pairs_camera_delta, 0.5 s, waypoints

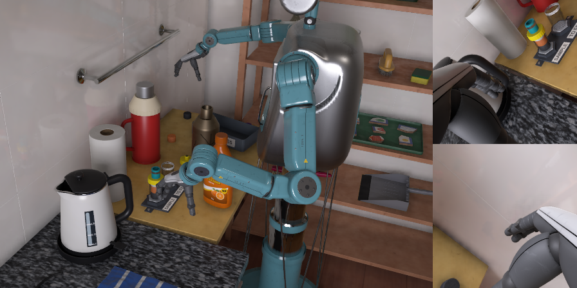R -133 -316 2284, -5 88 48, -93 -22 30, 96, tips 15 -12 123, 21 106 124, 4 106 125. L -113 173 1430, -5 87 49, 77 35 -54, 96, tips 15 12 123, 21 -106 124, 4 -106 125. Base. Camera 1849, 5 -88 -48

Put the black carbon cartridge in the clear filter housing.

R: position x=-7 y=+107 z=+59 | L: position x=-7 y=+107 z=+59 | base forward=+0 left=+0 turn_left=+0.0
